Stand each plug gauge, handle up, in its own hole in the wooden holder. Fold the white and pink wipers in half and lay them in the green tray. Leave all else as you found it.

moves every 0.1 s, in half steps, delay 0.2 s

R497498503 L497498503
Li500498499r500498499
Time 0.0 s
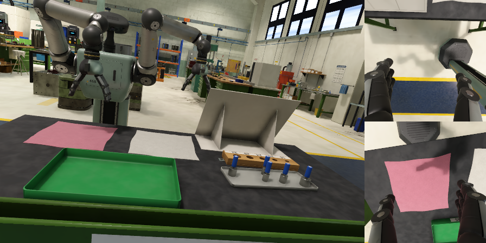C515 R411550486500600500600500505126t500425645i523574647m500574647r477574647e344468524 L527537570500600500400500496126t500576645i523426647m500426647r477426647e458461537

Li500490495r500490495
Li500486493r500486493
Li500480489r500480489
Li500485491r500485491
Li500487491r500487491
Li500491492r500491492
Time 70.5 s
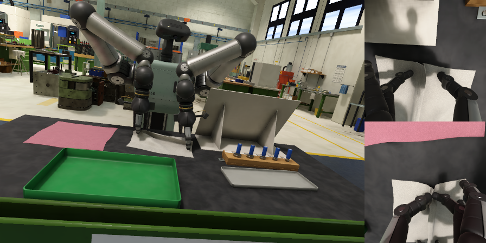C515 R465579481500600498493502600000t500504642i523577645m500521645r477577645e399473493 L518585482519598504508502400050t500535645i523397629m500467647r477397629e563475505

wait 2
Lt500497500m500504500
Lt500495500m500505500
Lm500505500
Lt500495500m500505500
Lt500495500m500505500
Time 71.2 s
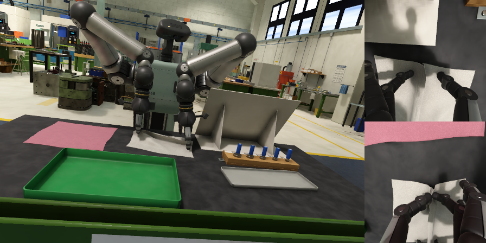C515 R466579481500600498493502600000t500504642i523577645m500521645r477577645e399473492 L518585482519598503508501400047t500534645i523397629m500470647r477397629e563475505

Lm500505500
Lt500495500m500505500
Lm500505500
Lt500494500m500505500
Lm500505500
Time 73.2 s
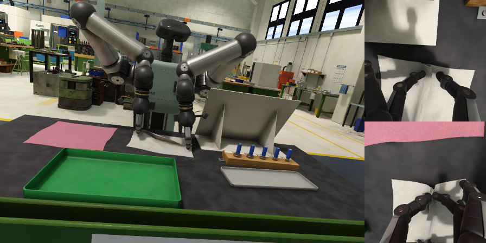C515 R466579481500600498493502600000t500504642i523577645m500521645r477577645e399473492 L518585482519598503508502400020t500532645i523397629m500494647r477397629e563475505

Li500506505m500522484r500506505
Lt500481493i500506505m500519487r500506505
Lt500503502i500495495m500488508r500494495
Lt500499502m500489508
hold
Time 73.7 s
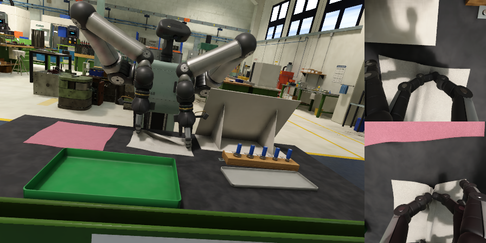C515 R466579481500600498493502600000t500504642i523577645m500521645r477577645e399473493 L518586482519598503508502400000t500522643i523404635m500511639r477405635e563475505

Lt500497501
Lt500496501
Lt500495500
Lt500495500m500499500
L501502504t500494500
L501496504
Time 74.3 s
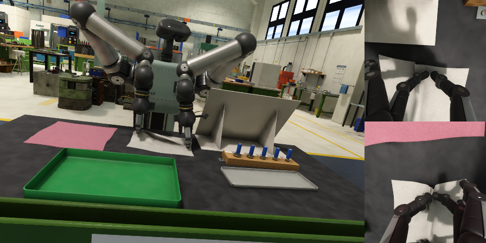C515 R466579481500600498493502600000t500504642i523577645m500521645r477577645e399473492 L518585481519598503508502400002t500520645i523402633m500501647r477398629e563475505

L500492506t500493499e496492504
L500486503t500493499
L500478503t500494499
L501472501t500494500
L501480501t500494500
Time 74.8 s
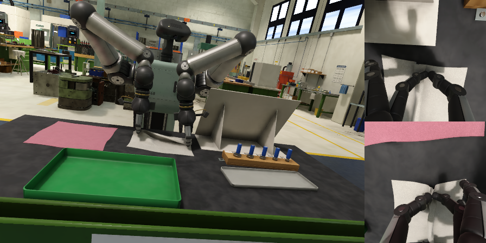C515 R466579481500600498493502600000t500504642i523577645m500521645r477577645e399473492 L518583482519598504507502400000t500514645i523402633m500499647r477398629e563473506

Lt500494499
Lt500493499
Lt500492499
Lt500497498m500501498
Lt500498499m500500499
hold
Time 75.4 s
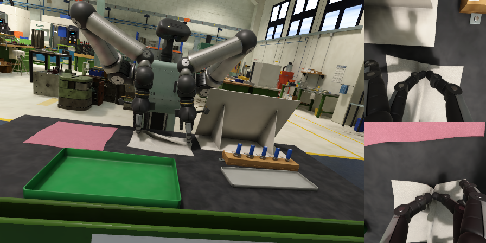C515 R466579481500600498493502600000t500504642i523577645m500521645r477577645e399473492 L519580482519598504508502400000t500509646i523402633m500495648r477398629e564471508

Lt500495498i500496496m500505497r500501501
Li500497497r500503503
Li500498498m500506497r500505504
Lt500495498i500499499m500506497
L500498506t500496498
L500500511503500500500t500502499m500499499r500499499
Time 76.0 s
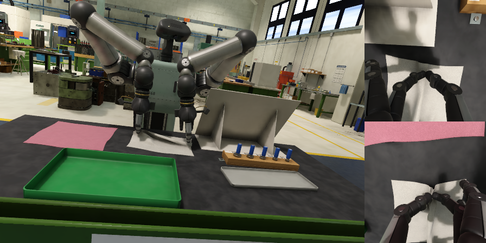C515 R466579481500600498493502600000t500504642i523577645m500521645r477577645e399473492 L519580482519598504507502400000t500509646i523404635m500495647r477401632e564471508

L498502516t500500499i500494495m500500499r500496497
L498500513503500500500t500504500m500494500r500495496
Lt500507500i500493494m500492500
Lt500510500i500496496m500489500
Lt500511500i500497497m500489500
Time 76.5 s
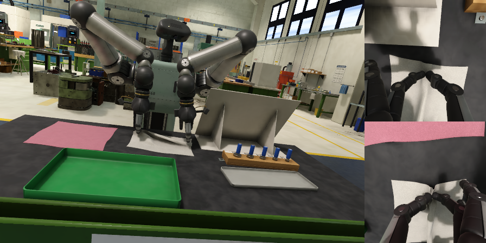C515 R466579481500600498493502600000t500504642i523577645m500521645r477577645e399473492 L518580484519598506507504400001t500510645i523401633m500492646r477399630e564471508

Lt500512500i500497497m500488500
Lt500510500i500497498m500490500
hold
Li500497497
hold
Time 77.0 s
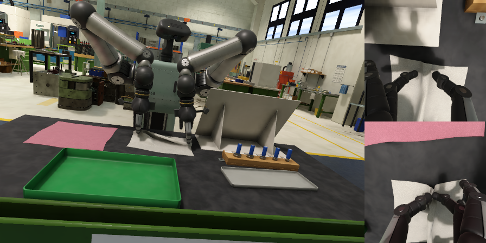C515 R466579481500600498493502600000t500504642i523577645m500521645r477577645e399473492 L518580484519598506507505400031t500525645i523400631m500476646r477398630e564471508

L501502501
L501512501
L500520503
L499520501
L499516501
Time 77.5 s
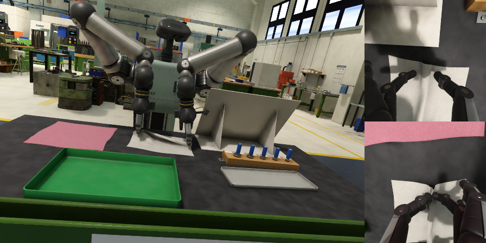C515 R466579481500600498493502600000t500504642i523577645m500521645r477577645e399473492 L519582484519598506508505400036t500527645i523397629m500474646r477398630e564472507

L500510503
L500506503
hold
Lt500501500
hold
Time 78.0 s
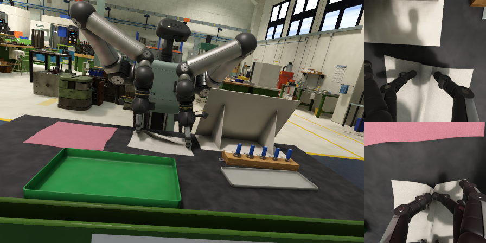C515 R466579481500600498493502600000t500504642i523577645m500521645r477577645e399473492 L518585484519598505508504400036t500527645i523397629m500474646r477398630e563474505

hold
L500502506t500499500m500502500
L500502508t500496500m500505500
L498502510
L500504511m500504500
L500504511t500495500m500504500
L500504514t500499500m500504500
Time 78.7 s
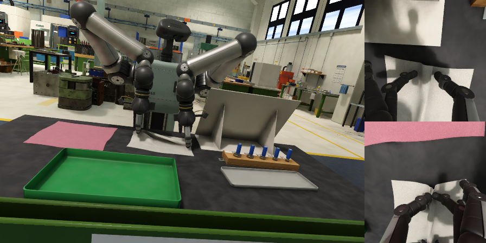C515 R466579481500600498493502600000t500504642i523577645m500521645r477577645e399473492 L518585484519598505508504400033t500528645i523397629m500477646r477398630e564474505

L500504514m500504500
L500504514m500504500
L501504513t500498499m500504500
L501504513t500498499m500504500
L501504513t500498499m500504500
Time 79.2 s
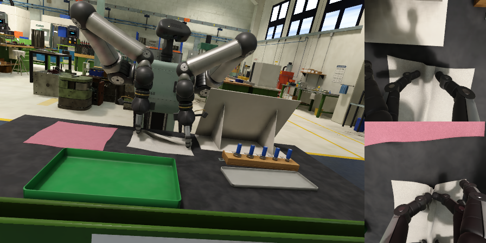C515 R466579481500600498493502600000t500504642i523577645m500521645r477577645e399473492 L518585486519598504508503400031t500531646i523397629m500483646r477398630e564474506

L500504511t500499499m500504500
Lt500499500m500505500
Lt500499500m500505500
Lt500499500m500505500
Lt500499500m500505500
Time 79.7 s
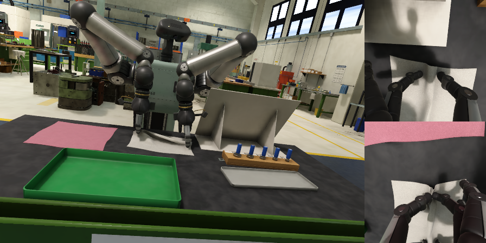C515 R466579481500600498493502600000t500504642i523577645m500521645r477577645e399473492 L518585487519598505508503400029t500535645i523397629m500488646r477398630e564474506

Lm500505500
Lt500499500m500505500
Lm500505500
Lm500501500
Lt500489498i500503503m500513493r500502502
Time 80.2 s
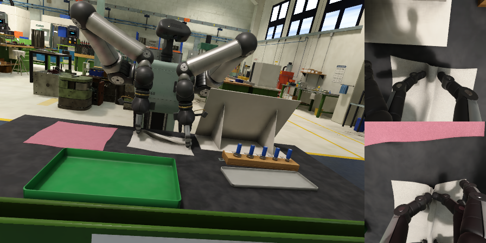C515 R466579481500600498493502600000t500504642i523577645m500521645r477577645e399473492 L518585488519598505508503400022t500535645i523397629m500495647r477398630e564474506

Lt500479495i500506505m500525484r500506505
Lt500472492m500531478
L501502507t500476492i500506505m500522484r500506505
Lt500479493i500506505m500520486r500506505
Li500507505r500507505
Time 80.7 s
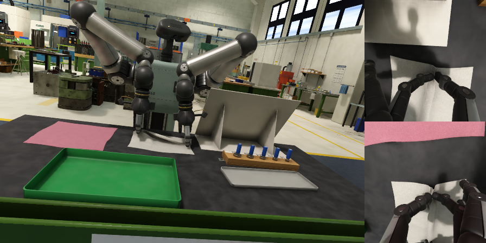C515 R466579481500600498493502600000t500504642i523577645m500521645r477577645e399473492 L518585488519598505508504400000t500526643i523402633m500511639r477402633e564474506

Li500507505r500507505
L500496500t500480493i500503502m500517488r500503502
L501488496t500487497i500496497m500499498r500496497
L502480490503500500500t500496500i500490493m500476505r500491493
L500476483506498500500t500500501i500490492m500467507r500491493
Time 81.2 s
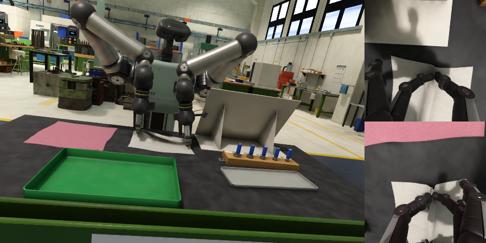C515 R466579481500600498493502600000t500504642i523577645m500521645r477577645e399473492 L518585488519598506507504400000t500526644i523410639m500511640r477410639e564474506

L500478475513496502500i500491493m500465506r500491493
L500486466521496502500m500480503r500494495e478504488
L501492463525496500500m500493501
L501494463528494500500
L502496465527494502500m500501500
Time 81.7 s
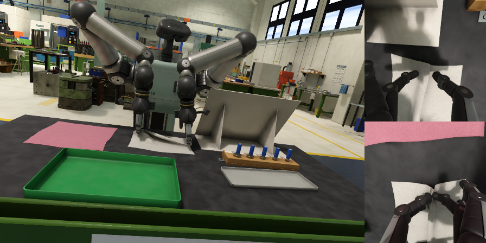C515 R466579481500600498493502600000t500504642i523577645m500521645r477577645e399473492 L518580482517597516509514401031t500525644i523398630m500476646r477399631e562473506

L500504469521496502500
L499510479516496502500
L502516493508498500500
L501518499
L499514493
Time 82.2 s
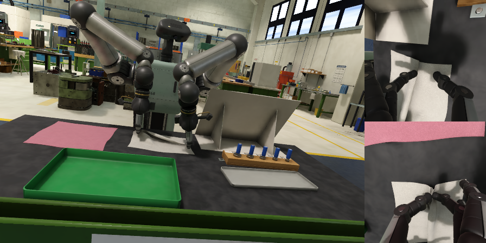C515 R466579481500600498493502600000t500504642i523577645m500521645r477577645e399473493 L518581473515591538513536408032t500525645i523398629m500476647r477398630e552478499

L497506486
L495502480
L495502477
L493500476t500503501
L493500476
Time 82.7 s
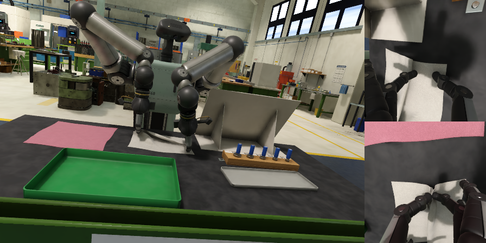C515 R466579481500600498493502600000t500504642i523577645m500521645r477577645e399473493 L518583470515591539513537408030t500524644i523398629m500476647r477398630e549481497

L493500479t500505502
L492500480
L492500477t500506502
L492500477
L492498480t500507502
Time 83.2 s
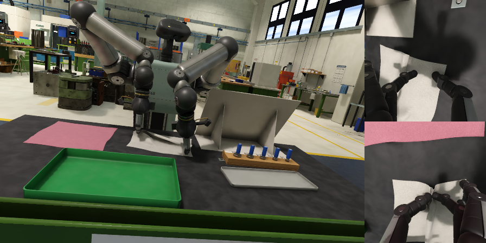C515 R466579481500600498493502600000t500504642i523577645m500521645r477577645e399473493 L516583463515591539513537408030t500523644i523398629m500476647r477398630e542483495

L496492487
L499482496t500507501
L501480501
L501488504t500499499
Lt500496499
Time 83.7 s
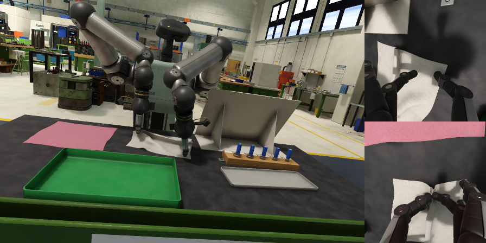C515 R465579481500600498493502600000t500504642i523577645m500521645r477577645e399473493 L514582459515591539513537408035t500528646i523398629m500476647r477398630e537483494

hold
hold
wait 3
L503500503
hold
hold
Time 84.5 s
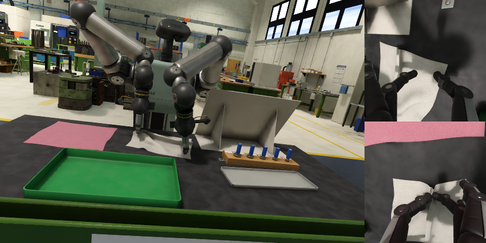C515 R465579481500600498493502600000t500504642i523577645m500521645r477577645e399473493 L515580459515591539513537408033t500526645i523398629m500476647r477398630e537482495

hold
R500504500
R500512497
R500514494
R501512496i500501500m500470487r500501500
R501506499t500505495i500507497m500477491r500507497
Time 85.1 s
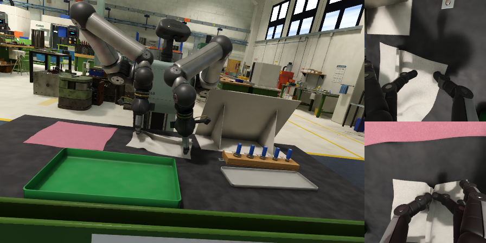C515 R465581480500600498493502600000t500504642i523577645m500521645r477577645e399474492 L515580459515591539513537408033t500526645i523398629m500476647r477398630e537482495

R501502501t500486501i500518490m500491498r500518490
Rt500474503i500518489m500502501r500518489
Rt500475503i500517488m500506502r500517488
Rt500477503i500512491r500512491
Rt500488501m500504501
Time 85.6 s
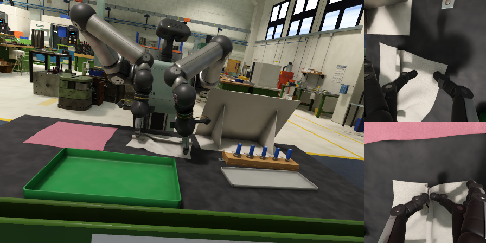C515 R466583479500600498493502600004t500495642i523591638m500516644r477591638e400475491 L515580459515591539513537408033t500526645i523398629m500476647r477398630e537482495

hold
hold
R500488500508500500500 L501498504497500500500
R497478497517500500500 L501498504494500500500
R496474496521500502500 L503500506494502500500
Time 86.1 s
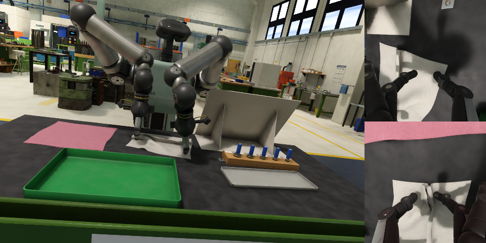C515 R466583479500600498493502600032t500474645i523603629m500524646r477603629e400475491 L515580459515591539513537408033t500526645i523398629m500476647r477398630e537482495

R497476494521500502500 L503500506494502500500
R497488483520500500500 L501500504494500500500
R496502473518500502500 L501500504494500500500
R495514466516500502500 L501502504494502500500
R495520466513500502500 L503504503494502500500
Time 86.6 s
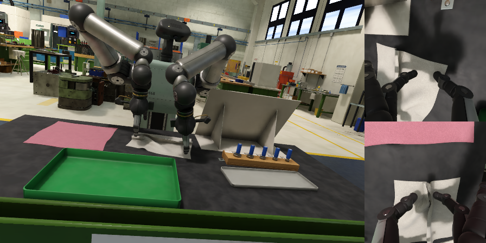C515 R465577477499599517493483598032t500474645i523603629m500524646r477603629e399476490 L515580459516593534513532406033t500526645i523398629m500476647r477398630e541481496

R496524479 L501510504494502500500
R499522493 L500514503
R500516494e510506493 L501512501499500499500
R502512490e513504493 L504508496
R502506479e516504493 L507506490
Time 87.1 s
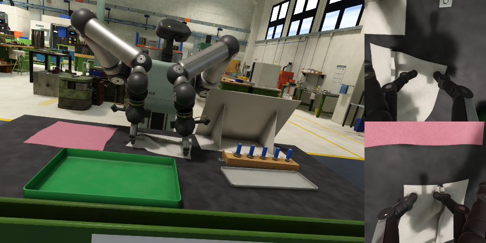C515 R464583470498597526493474596032t500474645i523603629m500524646r477603629e403480486 L515583459516594529511528405033t500526645i523398629m500476647r477398630e544481496

R503504469 L509504483
R503502463 L509502480t500503501
R503502463t500495501 L509502480t500505501
R503500463t500494502 L510500482
R503500463497500500500t500493502e517514489 L510500482t500507502
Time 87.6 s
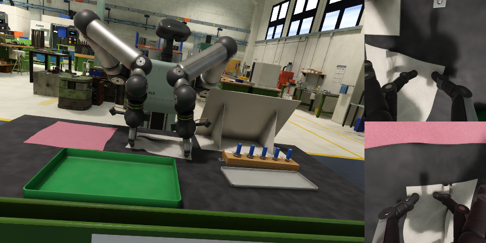C515 R464584464498597526493474596028t500478644i523603629m500524646r477603629e407481484 L517584456517594529512528405028t500522644i523398629m500476647r477398630e542483495

R505500465t500493502e513520485 L510502482t500507502
R502502465t500492502 L509502480t500507502
R502502465t500492502 L507502482499500501500t500508502
R505502465t500492502 L509502483
R505500468t500491502 L510500482t500509502
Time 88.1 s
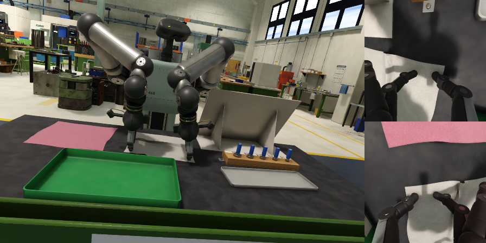C515 R465584454499597525493475597029t500477644i523603629m500524646r477603629e411484482 L519584451517594529512528405029t500523644i523398629m500476647r477398630e539484494

R502496470 L509496483t500509502
R500486483t500491502 L506484492t500509502
R500474500 L501474504500500503500t500508502
R501472521503502500500t500499500 L502474525500500506500t500502501
R501478541503504500500t500504499 L504480544500502506500t500496499
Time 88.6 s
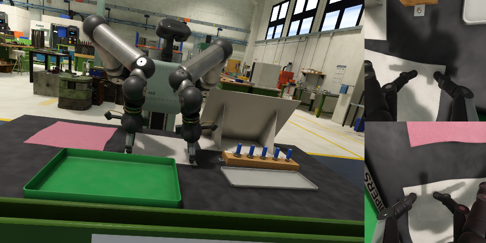C515 R466583446498597525493475597035t500471646i523603629m500524646r477603629e417484481 L521583446516594529512527404035t500528645i523398629m500476647r477398630e537485493

R502490554503504500500t500506499 L505490557498504507500t500494499
R501498558503504500500 L505498565498504510500
R501502555501504501500 L506500561500504508500e562488521
R501502547 L504502550501504507500e542492518
R500500528501502499500 L501500530
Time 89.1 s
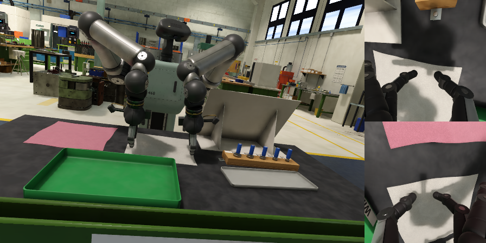C515 R466579456499596527496473596034t500473645i523603629m500524646r477603629e410482483 L521579458511596527508527404034t500527645i523398629m500476647r477398630e552479498

hold
L500500503501500501500
hold
hold
hold
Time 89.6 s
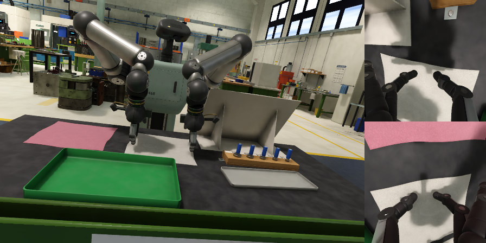C515 R466579462500596527497473596032t500474645i523603629m500524646r477603629e406482484 L521579464508596528505527404033t500526645i523398629m500476647r477398630e558477501

hold
R495502518 L496502515
R492508532 L491506528
R494514531 L491512528
R495518518 L495516518
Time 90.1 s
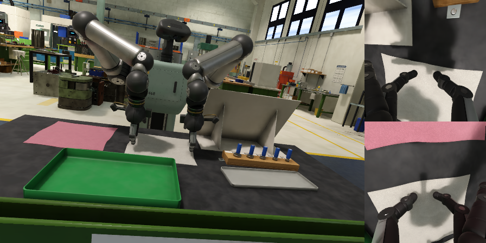C515 R465580464500596528497472596032t500474645i523603629m500524646r477603629e405482484 L521580466508596528505528404033t500526645i523398629m500476647r477398630e559477501

R498516507 L498518507
R500514503 L500516503
R500508503
Rt500499500
hold
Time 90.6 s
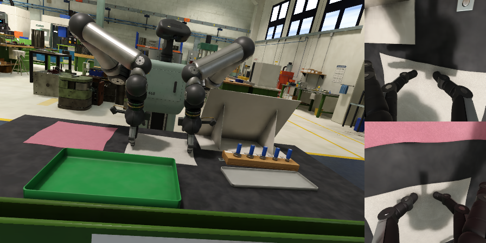C515 R464584467500596527497473596031t500475645i523603629m500524646r477603629e402485483 L520584469508596528505527404032t500525645i523398629m500476647r477398630e561479501

hold
R501502510 L501504510t500501500
R500502517 L500506517
R500502520t500499501 L500506523
R500504523e501498501 L500506528
R500504525e501498501 L500508531t500497500
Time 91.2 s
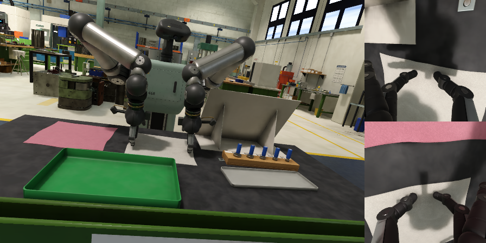C515 R464584468500596527497473596033t500473645i523603629m500524646r477603629e402485483 L520583470508596527505526404034t500527645i523398629m500476647r477398630e562479501

R498504527t500503500e499502499 L501506530t500496500
R498500521t500504500e500504497 L501502524t500495500
R500496514t500505499 L501498516t500494500
L501496510
R500496503t500502499
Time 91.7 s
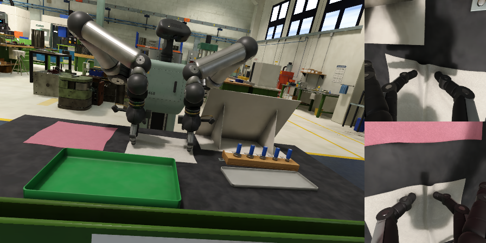C515 R464583473500596526497474596034t500472645i523603629m500524646r477603629e400483484 L520583475507596527505526404035t500528645i523398629m500476647r477398630e565479502

Rt500501500 Lt500501500
Rt500499500
hold
hold
hold
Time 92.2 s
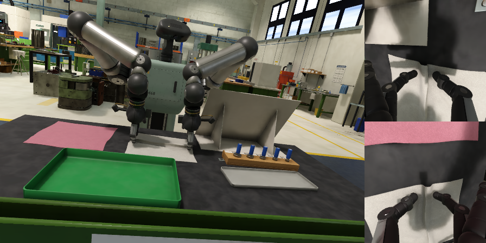C515 R464583473500596528497472596032t500475645i523603629m500524646r477603629e400483484 L520583476508596528505528404032t500525645i523398629m500476647r477398630e565478503

L499500501
hold
L500498500
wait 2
R500496489 L500498489
R500496477 L499496473
R500500475 L500500472
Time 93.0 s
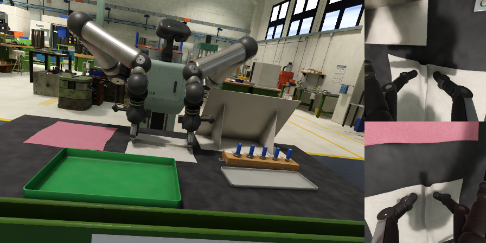C515 R464583473500596528497472596032t500474645i523603629m500524646r477603629e400483484 L520583475508596528505528404032t500525645i523398629m500476647r477398630e565478502

R500504480 L500506477
R500506486 L500508486
R500508489 L500508489
R500504486 L502504484
R500502480 L502502479t500504501
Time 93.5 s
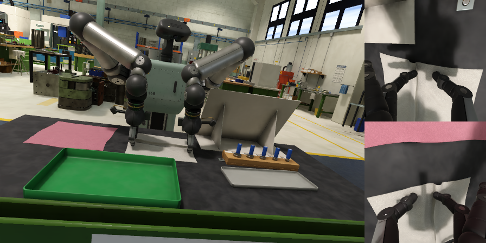C515 R464584467500596528497472596032t500475645i523603629m500524646r477603629e403484483 L520584469508596528505528404030t500523644i523398629m500476647r477398630e561480500

R500502477t500498501 L500502477t500505501
R500500477t500497501 L500502477t500506502
R500500477 L500502477t500507502
R500500480t500495501 L500502480t500508502
R500500489t500495502 L502502487t500509502
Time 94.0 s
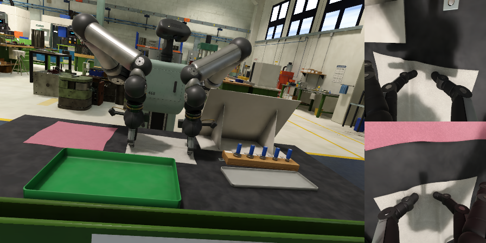C515 R465584461500596528497472596029t500477644i523603629m500524646r477603629e406485482 L520584463507596528505528404028t500521644i523398629m500476647r477398630e557481498

Rt500494502 Lt500510502
hold
Lt500511503
Rt500493502 L501502501
R498502507 L501502507t500511503
